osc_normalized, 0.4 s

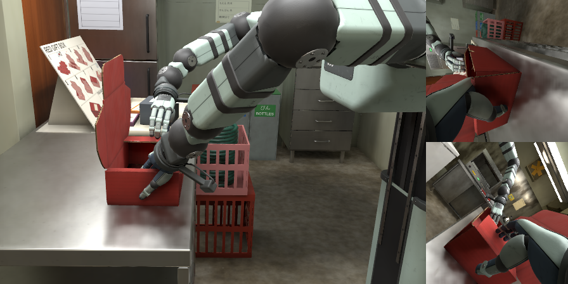R 485 -172 927, 14 42 -90, 10 90 43, 70, tips 12 -2 105, 17 82 105, 3 80 105, -11 81 102. L 527 41 878, 58 -7 -81, 12 99 0, 6, tips 13 -31 104, 17 -49 104, 3 -49 105, -10 -49 102. Base. Camera 499 829 1244, -13 -94 -31, -99 13 2

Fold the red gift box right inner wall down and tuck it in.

[0.019, 0.037, -0.168, -0.451, 0.049, 0.003, 0.13, 0.008, 0.128, 0.002, -0.001, -0.075, 0.004, 0.000, -0.047, -0.001, 0.000, -0.036, 0.000, 0.000, 0.000, 0.000, 0.000, 0.000, 0.000, 1.00, 0.000, -0.008, -0.002, 0.000, 0.000, 0.000, 0.000, 0.000, 0.000, 0.000, 0.000, 0.000, 0.000, 0.000, 0.000]
